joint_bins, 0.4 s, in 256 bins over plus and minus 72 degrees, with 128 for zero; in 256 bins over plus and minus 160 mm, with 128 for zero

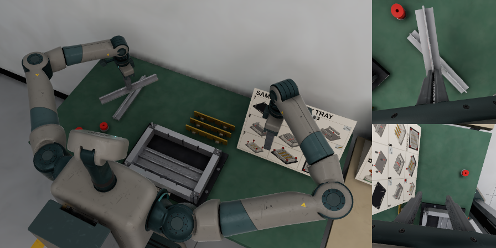R joints 118 63 -94 110 -70 105 -40, 505 -378 327, 0 0 -100, -100 0 0, 60. L joints 99 49 -104 92 -85 82 7, 649 349 118, 1 1 -100, 56 83 1, 4. Torso joints 667. Base. Camera -267 -461 1455, 51 28 -81, 44 -90 -3

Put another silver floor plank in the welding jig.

128 128 128 128 128 128 128 120 130 120 129 149 128 127 132 0 129 128 128 128
